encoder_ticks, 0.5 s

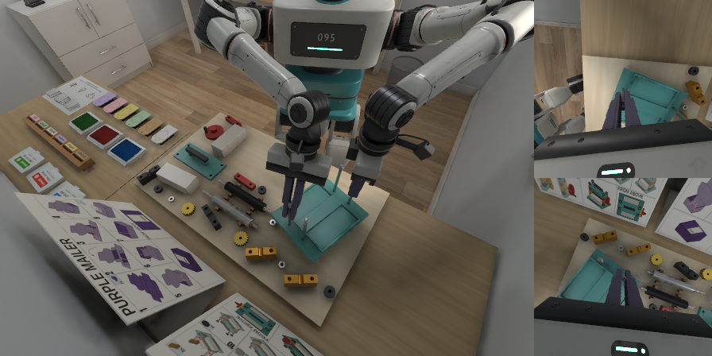R joints 113 3 -117 67 -77 70 -109, 613 -21 146, 33 -6 -94, -17 -98 0, 8. L joints 122 21 -126 84 -56 73 128, 515 131 143, -1 0 -100, 98 -17 -1, 8. Torso joints 308. Base. Camera 895 16 681, -56 -17 -81, -22 97 -5
3337,2077,713,2808,1172,2840,802,8,3438,2285,615,3002,1408,2882,3507,8,308,0,0,2048

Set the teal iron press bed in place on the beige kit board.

3400,2079,688,2927,1188,2879,1079,0,3428,2310,641,3005,1379,2902,3313,0,310,0,0,2048
